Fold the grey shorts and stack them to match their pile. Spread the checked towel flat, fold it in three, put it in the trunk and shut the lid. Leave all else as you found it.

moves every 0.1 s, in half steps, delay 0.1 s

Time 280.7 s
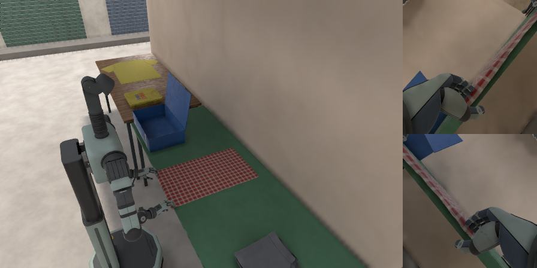C537 R458838504556572541558430542037t513515605i518564606m503564605r490564602e425783425 L426839570567572520431570480036t513485604i518436605m503436605r490436602e343783592

R502506501509500487500e473516518 L502506501504500482500m500503500e496516467
R502506501509502487500i500499500 L502506501506500483500
R502506501511502487500m500497499e472516522 L502504501506500483500e497514465
R503504499510500489500t500502500i500498501r500498500 L502502501504500487500t500498500i500502500r500502500
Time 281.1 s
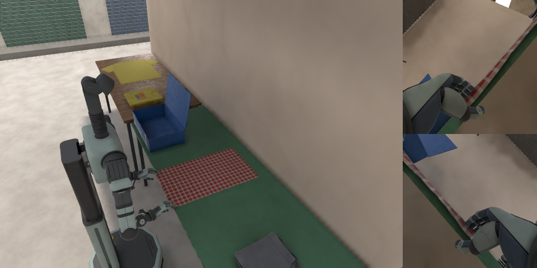C537 R458839505564561547549421536036t513515605i518563605m504564605r490564602e418787430 L426839571576561522442580483036t513485604i518436605m503437605r490436602e342786584

R503502499506500492500t500505499i500499500r500495500e480506510 L502502501502500492500t500495500m500501500r500505500
R504500502t500501500i500500501m500499500r500499500 L504500500500500496500t500500501i500501500r500501500e495502487
R504498502t500502500i500498500m500497500r500498500e490498497 L504498502t500498500i500503500m500503500r500502500e489500490
R504496502t500505499i500496499m500499500r500496500e494498495 L502496501t500495499m500502500r500504500e490498497
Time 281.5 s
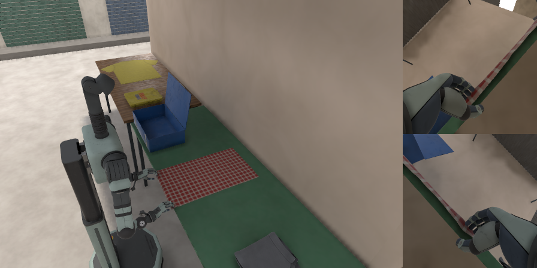C537 R459839505566557548546418534032t513517604i518562606m504562605r490561602e415787431 L427839571579557523445582484032t513483605i518438605m503438605r490439602e341787581

R502494501t499500500i500498499r500499500e495498493 L502494501t500499500i500500501m500500501r500501500e493498501
R502494501t500502500i500496500m500497500r500497500e495496493 L504494502t500497500i500502500m500503500r500503500e491498500
R502494501t500503501m500496501r500497500e495496493 L502494501t500497500i500505500m500505500r500503500e492496498
R500494500i500497500m500496500r500495500e495498493 L500494500t500496500i500507500r500506500e492498498
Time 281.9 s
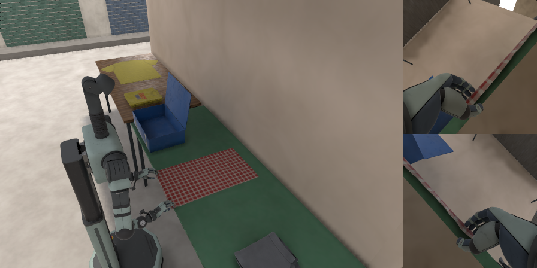C537 R460838505566557548546418534026t513520604i518558605m504559605r490558602e413787430 L427838571579557523445582484025t513479604i518441605m503442605r490442602e339787581

R498496499t500504500i500495500m500495500r500496500 L498494499t500496500m500505500
R498496499t500505500i500495500m500495500r500495500 L498494499t500497500i500506500m500505500r500505500
R500494500t500505500m500495500 L500494500t500497500m500505500
R500494500t500505500i500495500m500495500r500495500 L500494500t499497500i500505500m500505500r500504500
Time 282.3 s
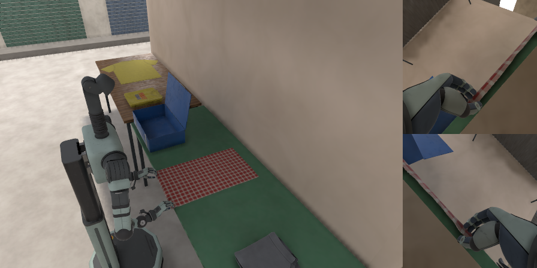C537 R459837505566557548546418534015t513526605i518553605m504554605r490552602e413786429 L427837571579557523445582484015t513475604i518448606m503448605r490448602e338786581

R500494500499500502500t500504500i500496500m500495500r500497500 L500494500499500502500t499496500m500504500
R498494499498500504500t500509497i500495498m500497499r500495500 L498494499498500504500t500496500i500504500m500504500r500504500
R498494499t502520492i499489496m500494497r500495500 L498494499500500504500t500496500
R498494499497500501500t503527486i499485493m500492496 L498494499t500496500i500505499m500505500r500505500
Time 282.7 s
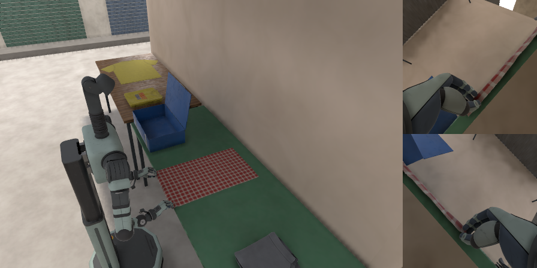C537 R459836505565559548548419534000t513535602i517547604m504548604r490547602e414786427 L427836571578559522443581484006t513471604i518453606m503453605r490452602e338785583

L498496499499500502500t500496500i500506499m500505500r500505500
R498496499499498502500t503516492 L498498499t500496500m500505500
Rt501488505i501504502m500504503r500499500 Lt500496500
Rt501491505i501500502m500500503r500496500 Lt500496500i500501500
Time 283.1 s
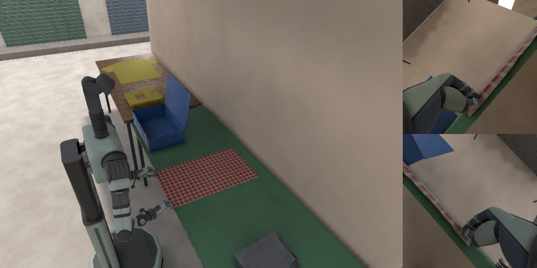C537 R459835505564560548548420536000t512541601i517547604m503545603r490544602e415785426 L427835571577560522443580483000t513467605i518457605m503458605r489457603e337785584

R500500500t500496504i501498501m500498502r500498500 L500498500t501493498i499504499m500502499
Ri500495500m500495500 Lt502483493i499510496m500505497
Rt501505499i500496499m500498499 Lt503478489i498514494m501507496
Rt502517493i499489496m500495498 Lt502488495i499509497m501503499
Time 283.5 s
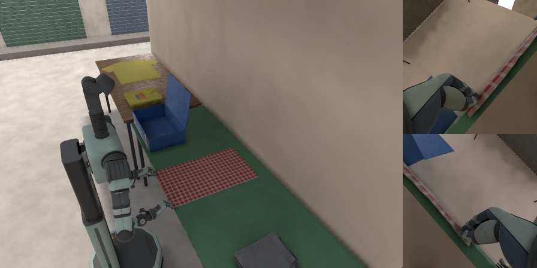C537 R459835505564560548548420536000t512535605i518545606m503543605r490542602e415785426 L427835571577560522443580483000t512463604i518458605m503460604r490457602e337785584

Rt504527486i498483493m501492496 Lt501498499i498503499m501500500
Rt502517493i499489496m501494498 Lt500502501i497500500m499499501
Rt502506498i499494498m500498499 Lm499500500
Rt501500499i499497499m499499500 Lt501498499i500502499
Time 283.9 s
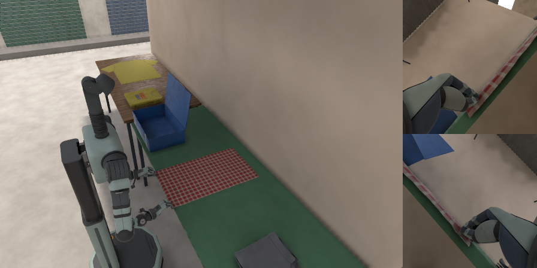C537 R459835505564560548548420536000t512540603i519543606m504542605r490542602e415785426 L427835571577560522443580483000t512464604i518458606m503459605r490457602e337785584

Rt500498499i500499499m499501500r500501500 L498500499t501500499i501500500m500499500r500499500
R498500499501500498500t500497500i500501500m500502500r500502500 L496500498501500498500t500502500i500498500m500498500
R496500498t500492500i501506500m500506500r500506500 Lt500507500i501492501m500493500r500494500
R496500498501500498500t500494501i500503500m500504500r500504500 L496500498501500498500t500504501i500496500m500496500r500497500
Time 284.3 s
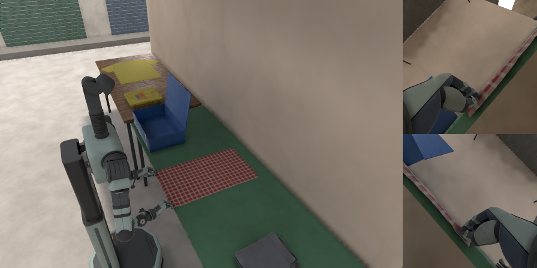C537 R459835505565559548547419535000t512535603i519545606m503544605r490545602e415785426 L426835571577559522443581484000t512466604i518455606m503456605r490456602e337785584

R496500498503500499500t500493501i499505500m500506500r500506500 L496500498502500496500t500506501i500494500m500494500r500494500
R496500498504500497500t500497501m500503500r500503500 L496500498t500503500i499498499m500497500r500497500e495502488
Rt501495500i499505500m500505500r500505500 L496500498499500497500t501505500i499495500m500494500r500494500
R498500499502500496500t501498500i499502499m500502500r500502500 L496500500500500496500t501501500i499499500m500498500r500498500
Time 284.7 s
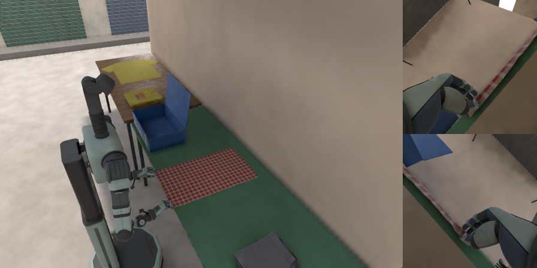C537 R458835504566557549546418534008t512529604i518550606m503550605r490550602e414785427 L426835570579558523445582484009t512471604i518450605m503451605r489450602e337785582

R499502497t501495500i500504500m500504500r500504500 Lt501504500i500496500m500496500r500496500
R499502497502500496500t500498500i500502500m501502500r500502500e488504503 L498502499502500496500t500502500i500498499r500498500
R498502499t500495500i500505500m501505500r500505500 Lt500505500i500495500m500494500r500495500
R498502499504500497500t500498500i500502500m500502500r500502500 L498502499502500496500t500502500i500498500m500498500r500498500e495502487
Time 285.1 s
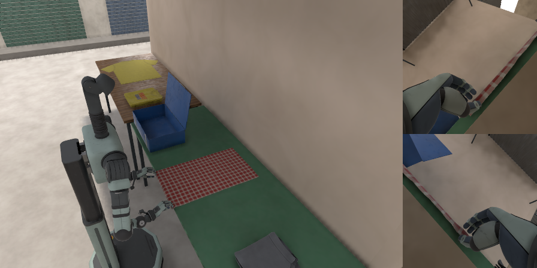C537 R458836504567555549544417533016t512525604i518554605m504554605r490554602e412786428 L426836570580555523447583485016t512475604i518446605m503446605r489446602e337786581

Rt500495500i500505500m500505500r500505500 L500502500t500505500i500496500m500496500r500496500
R500502500502502496500t500498500i500502500m500502500r500502500 L500504500501500498500t500502500i500498500m500498500r500498500
R500504500502502496500t500495500i500505500m500505500r500505500e488504507 L500504500500500496500t500505500i500495500m500495500r500495500
R502506501502500496500t500498500i500502500m500502500r500502500e487506509 L502506501t500502500i500498500m500498500r500498500
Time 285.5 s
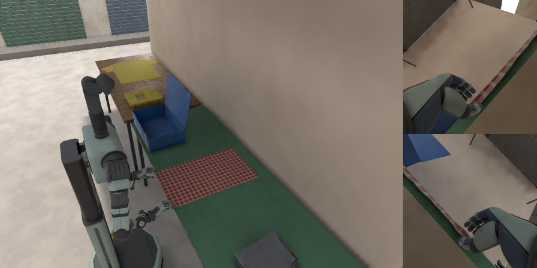C537 R458836504568553550543415531024t512521604i518558605m503558605r489558602e410787430 L426836571581553523449585485024t512479604i518443605m503442605r489442602e337787578

R509510504504500497500t500495500i500504500m500504500r500504500 L509510504502500496500t500505500i500495500m500496500r500495500
R516514508504500497500t500498500i500502500m500502500r500502500 L516512508503500495500t500502500i500498500m500498500r500498500
R522512511502500496500t500495500i500505500m500505500r500505500 L520512510t500505500i500495500m500495500r500495500
R522508511t500498500i500502500m500502500r500502500 L522508511t500502500i500498500m500498500r500499500
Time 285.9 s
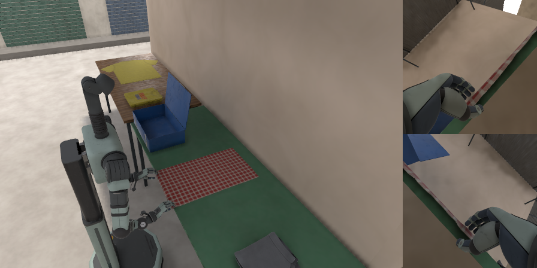C537 R461838506570550551541414530032t512517604i518562605m503562605r489562602e410789434 L428839572583550524452586486032t512482604i518438605m503438605r489438603e340789575

R518504509t500495500i500504500m500504500r500504500 L518504509t500505500i500496500m500496500r500496500
R513502506t500499500i500501500m500501500r500501500 L514502507t501501500i500499500m500499500r500499500
R507504504 L509504504
R504502502i500499500m500499500r500499500 Li500501500
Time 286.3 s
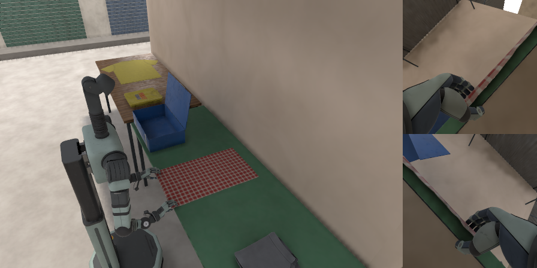C537 R464839507570550551540414530037t512515604i518565605m503565605r489565602e411790436 L432840574583550524451586486037t513485604i518436605m503436605r489435602e343789575

R502500501 L500500500501500498500
hold
hold
Rt500501500i500499500m500498500r500499500 Lt500499500i500501500m501502500r500502500
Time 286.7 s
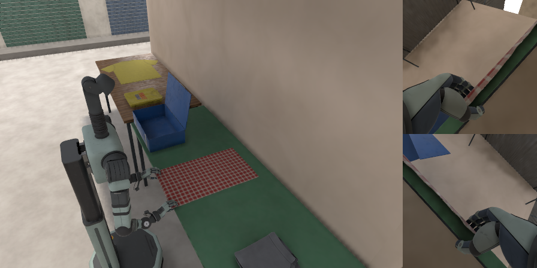C537 R465840507570550551540413530036t512515604i518564605m503564605r489564602e411790436 L432840574583550524452587486036t513485604i518436605m503436605r489436603e343790575

R500500500t501504500i500498500m500499500r500495500 L500500500t500496500i500502500m501501500
Rt500501500i500499500m500499500r500499500 L500502500t500499500i500501500m500501500
Rt501504500i500497500m500499500r500497500 Lt500496500i500502500m500501500r500503500
Rt500499500i500499500r500501500 Lt499501500i499500500r500500499
Li500501500r500499500
hold
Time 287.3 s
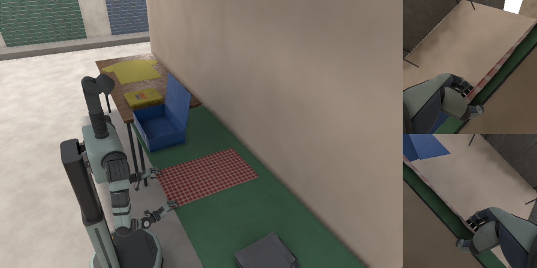C537 R465839507570550551540413530035t512516604i518563605m503564605r489563602e411790436 L432840574583550524452587486034t512484604i518437605m504437605r489437602e343790575

Rm500498500
Ri499498500
hold
L502500501
Rm500498500
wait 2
Rt500501501i500498500m500498500r500499500 Lt500499500m500501500r500501500
Rt500504500i500497500r500496500 Lt501496500i500502500r500505500
Rt500501500r500498500 Lt501491499i500505499m500503499r500506500
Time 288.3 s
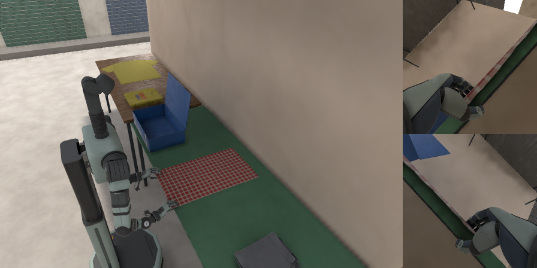C537 R465839507570550551540413530034t512516605i517563606m503563606r489562602e411790436 L432840574583550524452587486034t512484604i518437605m504437605r489437602e344790575

R498500499t500504499r500497500 L498500499499500502500t502483496i500510498m500505499
R498498499499500502500t501510498i500493499m500496499r500495500 L498498499t501483496i499510498m500506499r500504499
R498496499498500504500t502519495i500488497m500493498 L498498499498500504500t502475492i499515496m500508498r500504499
R498496499497500505500t502519495i500488497 L498496499497500505500t503471490i499517495m500509497r500505499
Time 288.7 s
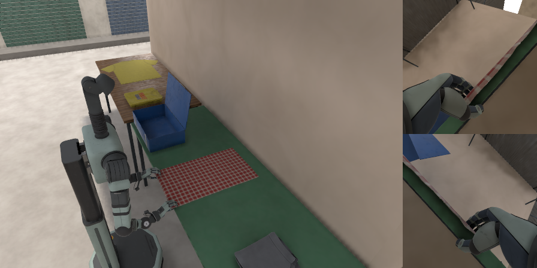C537 R464839507570550551541414530032t513517604i517562606m503563606r489561603e411790436 L432840574583550524452586486031t513482604i518439605m504439605r489439603e343789575

R498496499497500505500t501520494i500489497m500494498r500496499 L498494499497500505500t502473491i500515496m500508498
R502496501496500505500t500513497i500491498m500496499r500496499 L502496501499500506500t501480493i500513497r500504500
R500494500495500506500t501515496i500491498 L500494500498500508500t502478492i500513497m500507499r500505500
R498492499495500506500t500514496 L500494500497498510500t502475491i500514496m500508498
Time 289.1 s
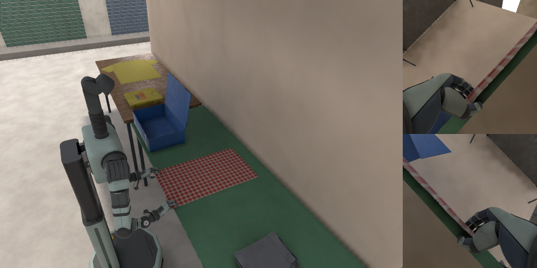C537 R464838507568555550544416532023t514522604i517558605m503558604r489557602e413788432 L431839573581554523448584485022t514478604i517443604m503443604r489443603e341788579

R498492499494500508500t501519494i500489498m500495499r500496500 L498492499497500510500t502473490i500515496m500508498r500505499
R496492498494500508500t500517495i500491498m500496499 L496492498497500510500t502471489i499515496m500508498
R495490497494500508500t501523492i500489497m500495499 L496492498497500512500t502469488i499515496m500508498r501505499
R498492499493500510500t500514496i500493498m500497500r500497500 L497492501497500512500t502472489
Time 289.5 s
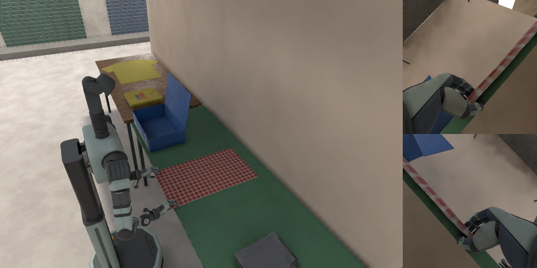C537 R463837507564560547549420535012t514529603i518553604m503554603r489553602e415786428 L431837573577560522442580483010t514471603i517449604m503448603r489447602e339785584

R504496502493500510500t500502500i500499500m500500501 L505496504497500512500t500488496i500508498m500503500r500504500
R505498503493500510500t499495502i500501501r500498500 L506498505497500512500t499495499i500505499m500502501
R504496502494500508500t499496502i500500501r500498500 L505496504497500510500t499499501i500502500m500501501r500503500e492492512
R502494501494498508500 L505496503497500510500t498502501i500501500r500503500
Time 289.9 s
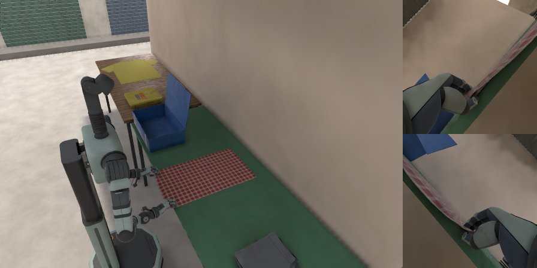C537 R463836507560567544554426539007t514533602i518551604m503553604r489551602e418784425 L430836573572567520436574481002t515465602i517452604m503450604r489452602e337783587

R500496500495498506500i500499500m500499500r500498500 L504498502498500508500
R502496501496500505500t500502500i500498500 L503498504499500506500t499500500i500502500m500501500r500502500
Rt500503499m500498500 Lt499499500
Rt500502500r500499500
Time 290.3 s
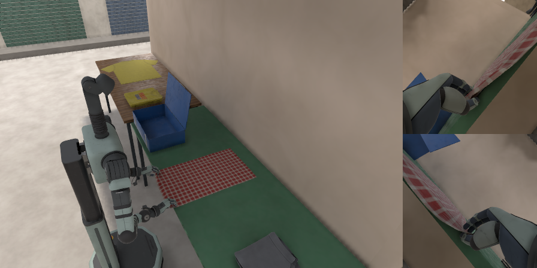C537 R463835507557571542557430542008t513531603i518550604m503553604r489549602e419782423 L431836573568571520432570480003t514467603i517453604m503450604r489454602e337782589

Rr500499500
Ri500499500r500499500 Lm500501500r500501500
Rt500502500m500499501r500498500 L502500501
Rt500503499i500499500m500499500 Lt499498499
Ri500499500
Rt500503499i500498500m500498500r500499500
Rm500499500
hold
R497500501m500499500r500499500 L499500502
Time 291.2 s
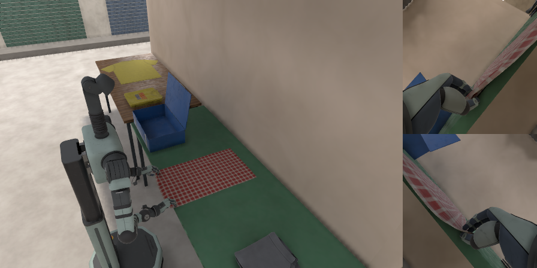C537 R463835507557571542557429542004t513532603i518548605m503549605r489546602e419782423 L431836573568571520432571481003t514467603i517453604m503451604r489455602e337782589

R493496496t500504499 L494496499
R486494493499500502500 L487492494499500502500
R478490489498500504500i500498499e487492485 L477490489498500504500
R471488486496500505500t500504499i500497499m500499500r500499500 L469488485497500505500t500497500i500502500m500501500
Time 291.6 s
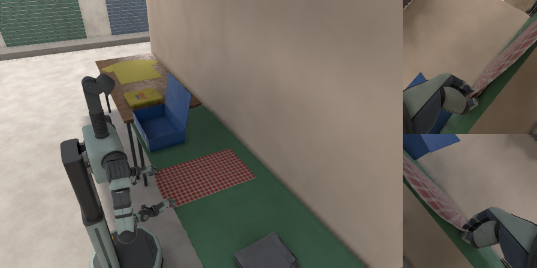C537 R461834506556572541558430542002t513534603i518548605m503549605r489545602e419782422 L429835572567572519431570480002t514466602i517453604m503451604r489455602e336782589

R462488482495500506500t500505499i499496499 L463486480498500508500t500496499i500502499
R459488480494500508500t500505498m500498499 L460488478497500510500t500495499i500503499m500502500
R457488479493500510500t501506498i499495498m500498499 L457488479497500512500t500493498i500505498m501503499r500501500
R460488478493500510500t501508497i500494498m500497499r500499500 L459488480496500513500e470482501
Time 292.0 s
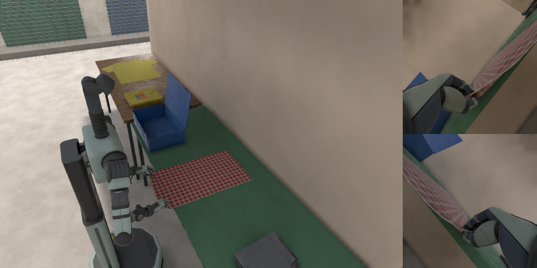C537 R454832502552576538561435545000t513536603i517547605m503548604r489544602e416779418 L421832568563576518427565479000t514465603i517453604m503452605r489455602e332779591

R469486485492500512500 L471486486497500512500t500492497i500506498m500503499
R486484493492500512500i500494498 L486484493497500512500m500503499r500501500
R503476504492500512500 L502476501496500513500
R516468508490500511500e514488489 L516470508497500516500
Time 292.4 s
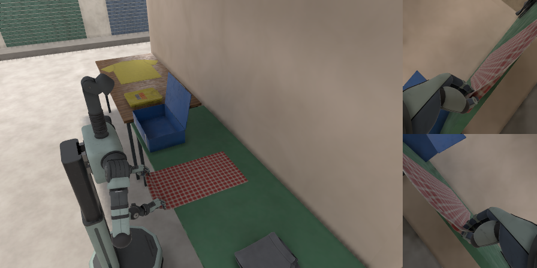C537 R448828499545583533567444549000t513536602i518547605m503547604r489544602e417775413 L416829566554583516421556477000t514465603i517453605m503453605r489457602e327775593

R527462513490500511500e518490491 L527464513497500516500i500507498
R529462514492500512500 L531460515495500515500
R531462515492500512500 L531460515496500513500m500503499
R531462515492500512500 L531462515496500513500t500491497r500501500
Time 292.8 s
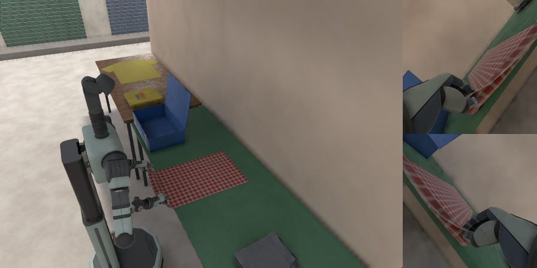C537 R453822502538588528571452552000t513536602i518547605m503547604r489543602e420774412 L421822568545588513415547475000t514465603i518453605m504453605r489457602e329773597

R529466514493498510500 L529466514497500512500
R529468514493498510500 L530468512497500510500
R531468515494500508500 L530470512497500510500m500503499
R531470515494500508500 L531470513497500510500i500508497
